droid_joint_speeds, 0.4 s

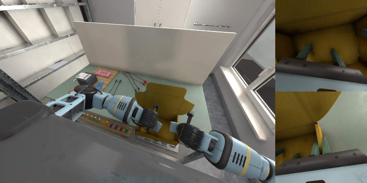R joints 61 36 -81 123 -161 87 79, 417 -114 892, 58 4 -82, 7 -100 0, 9. L joints 76 23 -96 114 -140 79 75, 386 21 868, 36 -13 -93, -36 -93 -1, 65. Torso joints 499. Base. Camera 112 27 1426, 66 23 -71, 33 -94 0

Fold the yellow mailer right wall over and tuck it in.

[-0.02, -0.01, -0.09, -0.09, -0.08, -0.11, 0.05, 0.93, 0.01, 0.00, 0.01, 0.00, 0.00, 0.01, 0.00, 0.40, -0.002, 0.000, 0.000, 0.000]
